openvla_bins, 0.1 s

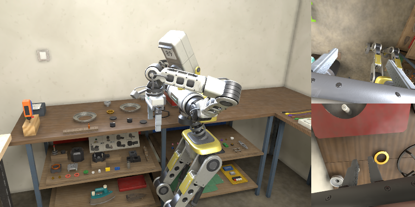R 60 -133 2187, 0 93 36, 40 33 -85, 22. L -6 76 1059, -1 94 35, -27 -34 90, 110. Base. Camera 789, 1 -94 -35

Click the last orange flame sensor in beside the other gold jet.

115 134 115 126 123 126 52 128 128 128 128 128 128 255 128 128 128
